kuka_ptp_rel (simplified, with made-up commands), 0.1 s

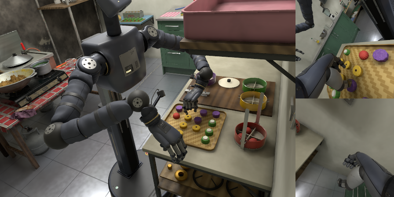R joints 54 62 -45 116 -126 81 -136, 539 -295 245, 0 0 -100, 100 0 0, 47, tips 15 16 124, 21 78 125, 4 79 125, -12 79 122, -28 81 109. L joints 40 57 -64 112 100 -58 -83, 380 136 72, 15 -20 -97, 44 89 -12, 25, tips 15 -19 124, 15 -74 125, 7 -43 74, -10 -40 66, -22 -39 60. Torso joints 779. Base. Camera 858 -731 833, -56 62 -55, 79 60 -14

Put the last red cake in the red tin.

R: GRIP(47.7)
L: PTP_REL {A1 -0.92, A2 0.70, A3 -0.48, A4 2.36, A5 -1.53, A6 0.28, A7 -2.00}
L: GRIP(25.2)
